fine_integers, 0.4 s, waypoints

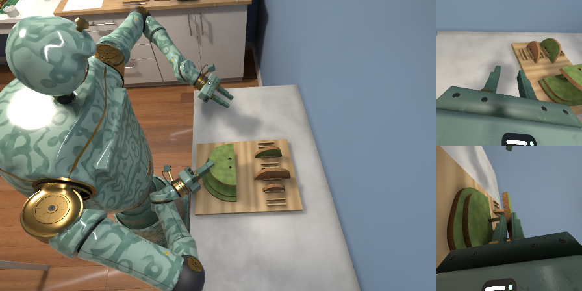R 384 -9 117, 80 60 -2, 3 0 100, 11. L 469 268 153, 79 -36 -50, -41 -91 0, 36. Base. Camera 430 -378 855, -2 52 -85, 100 -4 -4
38448,-887,11660,8586,16856,16598,1090,46865,26770,15269,24920,-5331,14458,3627,0,0,0

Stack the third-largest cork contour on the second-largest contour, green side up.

38608,-910,10419,8584,16854,16595,17,46870,26778,15266,24921,-5334,14456,3627,2,0,0
